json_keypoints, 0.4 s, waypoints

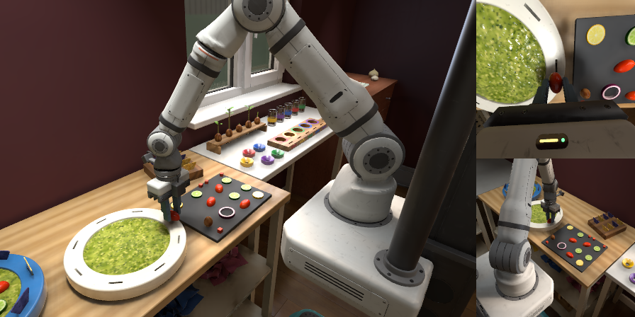R 469 268 878, -1 -1 -100, 9 -100 0, 27. Base. Camera -101 689 1406, 56 -69 -45, -77 -64 3
{"arm": {"points": [470.2, 269.0, 997.8, 467.2, 292.0, 877.7, 471.4, 244.7, 878.0]}, "base": [0.0, 0.0, 0.000]}

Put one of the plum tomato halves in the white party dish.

{"arm": {"points": [443.3, 361.9, 1005.3, 441.9, 385.1, 885.4, 443.7, 338.7, 885.3]}, "base": [0.1, 0.1, -0.001]}
